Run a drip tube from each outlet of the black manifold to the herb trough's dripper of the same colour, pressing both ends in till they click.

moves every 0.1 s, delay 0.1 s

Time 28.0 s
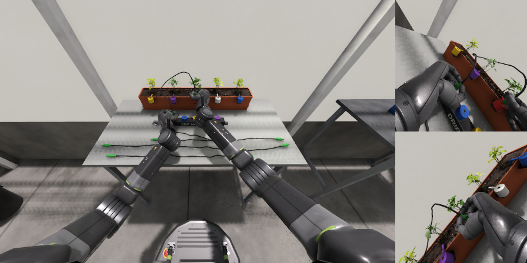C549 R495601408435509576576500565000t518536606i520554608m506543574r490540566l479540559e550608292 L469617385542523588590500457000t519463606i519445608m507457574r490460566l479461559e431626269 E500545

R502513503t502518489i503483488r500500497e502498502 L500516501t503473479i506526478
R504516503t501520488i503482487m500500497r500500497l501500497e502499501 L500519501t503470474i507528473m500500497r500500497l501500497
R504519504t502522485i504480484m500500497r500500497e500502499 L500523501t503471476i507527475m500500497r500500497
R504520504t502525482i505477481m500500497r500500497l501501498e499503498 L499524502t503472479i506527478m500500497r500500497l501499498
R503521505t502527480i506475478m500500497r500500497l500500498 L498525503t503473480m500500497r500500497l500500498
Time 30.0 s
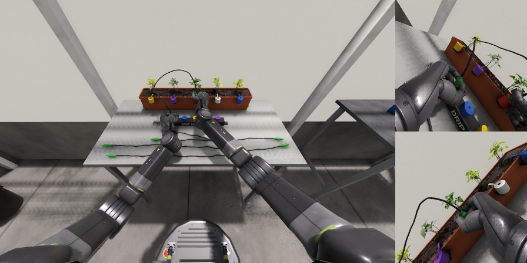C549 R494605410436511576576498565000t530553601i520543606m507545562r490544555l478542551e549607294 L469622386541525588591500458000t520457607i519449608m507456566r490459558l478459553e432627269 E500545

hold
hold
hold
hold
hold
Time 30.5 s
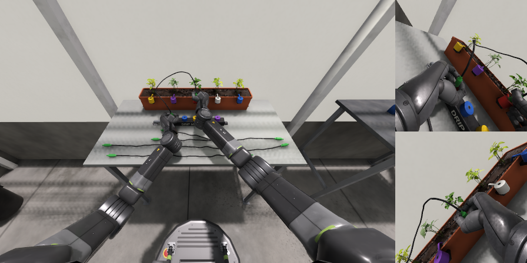C549 R494605410436511576576498565000t530553601i521543606m507545562r490544555l478542551e549607294 L469622386541525588591500458000t520457607i519449608m507456566r490459558l478459553e432627269 E500545

R504501499 L499505500t501481485i504518486
R502494498 L501501499t499489491i502510492m499500502r500500502l501500502
R502492497 L502500499t498503499i500496498r500500504l500500502
L501498499t497511501i498489500m500502505r500501503l501501505
L499493498t497511501i498489500m500502506r500500503l501501505
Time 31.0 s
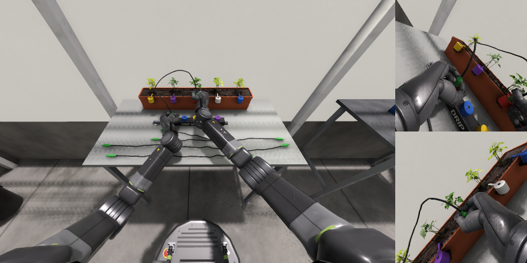C549 R495604409436512576577500564000t529554601i520543606m507545562r490544555l478542551e550607292 L470622385541525588591500458000t519461607i519444607m506456568r490460561l478460555e433627268 E500545

L497486497t498509500i498492501m500501506r500500503l501501505
L497483497t500503499m500500505r500500504
L498483496i500499500m500499502l500500503e493497503
Li500501500r500500502l500500501
Ll500500499
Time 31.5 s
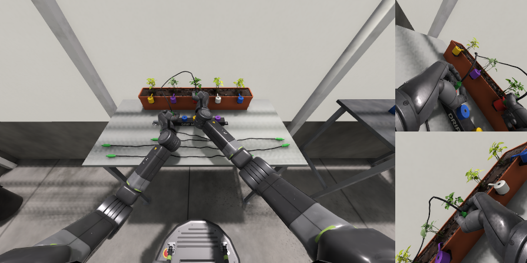C549 R495604408436512576577499564000t529554601i520543606m507545562r490544555l478542551e550607292 L469616384541524588591499458008t518469606i518436608m506457574r490460566l479461561e430626268 E500545

hold
L501498498
hold
hold
L501499499
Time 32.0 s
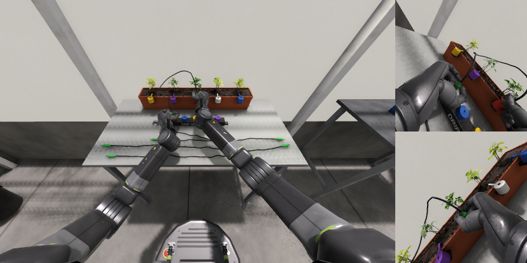C549 R495604408436512576577499564000t529554601i520543606m507545562r490544555l478542551e550607292 L469616383541524588590500457007t518469606i518437608m506457574r490460566l479461560e430626268 E500545

hold
hold
hold
hold
hold
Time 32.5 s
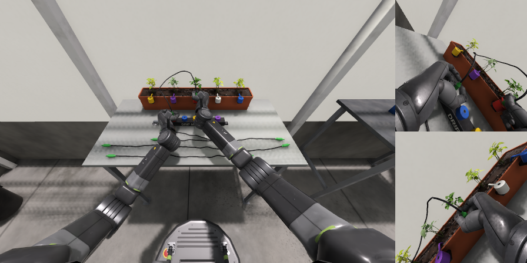C549 R495604408436512576576499564000t529554601i520543606m507545562r490544555l478542551e550607292 L469616384541524588590500457007t518469606i518437608m506457574r490460566l479461560e430626268 E500545

hold
hold
L500498498t500496500i501505500
L500497498i501506500
Lt500496500i501506499
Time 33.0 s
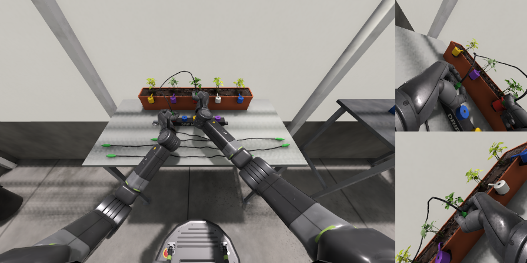C549 R495604408436512576576499564000t529554601i520543606m507545562r490544556l478542551e550607292 L468616383541524588590500457003t518466606i518440608m506457574r490460566l479461560e430626268 E500545

L501498499i501506499
L502499500i501505500
L503500500t499498500i500505500
L503504500t500497497i500505497m500500499
L502508500t502486492i503514491m500500497r500500497l500500498
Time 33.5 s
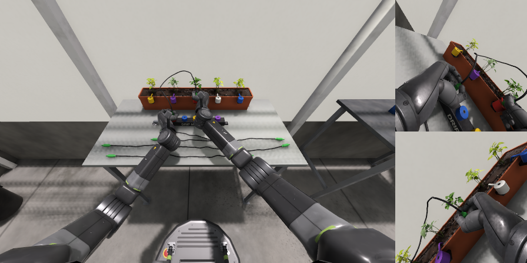C549 R495604408436512576576499564000t529554601i520543606m507545562r490544556l478542551e550607292 L469616384541524588590500457000t518464606i519446608m506457574r490460566l479461560e431626268 E500545

L501513500t503479486i505519485m500500497l501500497
L501516500t503476484i506522483m500500497r500500497
L500520500t503474482i506523481m500500497r500500497l501499497
L499522499t503472480i506525479m500500497r500500497
L498523499t504471478i507526477m500500497r500500497l500500498
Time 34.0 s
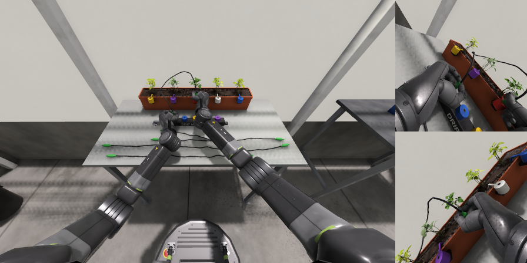C549 R494604409436512576576499565000t529555601i520543606m507545562r490544556l478542551e549607293 L469619386542523588590500457000t519461603i520449605m507457569r490460561l479460555e432626268 E500545

L498521500t504471479m500500497r500500497l500500498
Li506526478m500500497l500500498
Lm500500497r500499498l500499498
hold
Lm500499498r499499499l500499499
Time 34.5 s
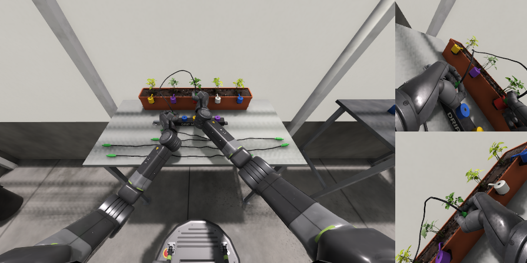C549 R494604409436512576576500565000t529555601i520543606m507545562r490544556l478542551e549607293 L469619386542523588590501457000t519461602i520449604m507457564r491459558l479460552e432626269 E500545

Lr499499499l500499499
Lm500499499
Lm500499499r500499499l500499499
Lr500499499
R502495498t496519480i506479472 L497518498t504473481i506525480
R501497499t494508492i504490485m500499503r500498502l500499501e504499501 L499509498t502483492i503514490m500501503r500500502l500501501
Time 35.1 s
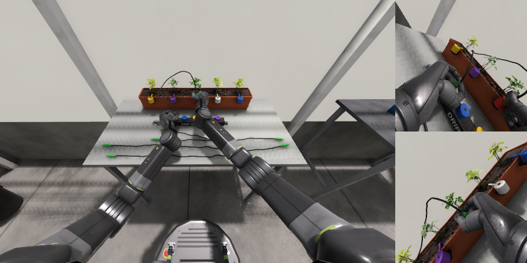C549 R494604409436512576576500565000t529555601i520543606m507545562r490544556l478542551e549607293 L470619386542523588590500457000t519461602i520449604m507455563r490458556l478458551e432626269 E500545

R501498499t489483504i498514499m500499504r500495505l501498505e505498502 L501500498t499504502i499493501m500501506r500501504l501501503
Rt490467506i496530502m500497509r500497509l501497506 L501499499t498515505i497478504m500501509r500502508l501502507
R502498498t488466505i496529501m500499511r500498509l501498507 L501499499t497519504i496476503m500500505l500501505
R503497492501499500500t487467501m499500510r500500508 L498496494500501501500t498517503i497481501
R506494488500498497500t493485499m499502507r500500507 L495494489499502503500t499508500i499494500m499500503r500500502l500500502e486499496
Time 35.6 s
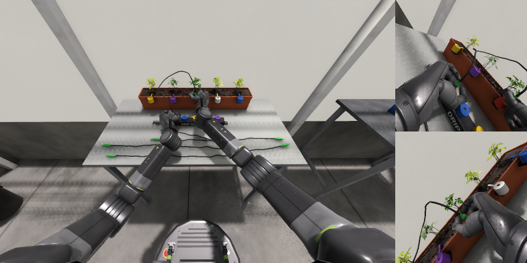C549 R495604408436511576576500565023t517519606i516573608m506543573r490540565l479539559e552607293 L469618385542525587590500457023t517479607i516425607m507456570r490460564l479460557e432626269 E500545

R512487477498496492500t498498500r500500503 L491490482497504507500t500502500i500501500m499500505r500500502l500500502
R515480466497494488500t502504499m500501500r500500499 L490486476496505511500m500500504
R514476458495493485500m500500498r500500498e549498496 L490484475494507514500m500500502
R511475456495492483500t501502500e548490500 L491485477493508515500l501501501
R510476457494491482500e545484502 L492486480493508516500
